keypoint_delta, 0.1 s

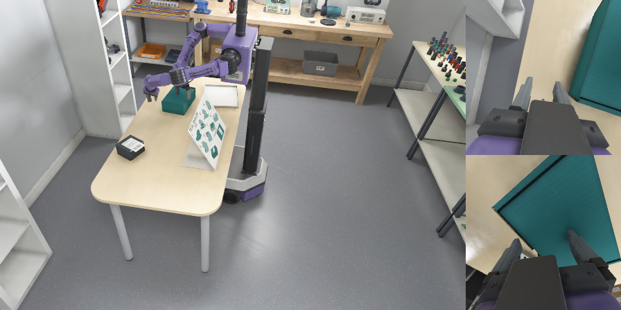R -280 1216 1988, 7 100 -1, -80 6 60, 94. L -486 1219 1940, -12 86 49, 98 19 -9, 44. Base. Camera 1315, 4 66 75, 100 -6 0

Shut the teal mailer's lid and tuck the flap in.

R494473511498500501505501496 L507495470453512481460489481 B500500500
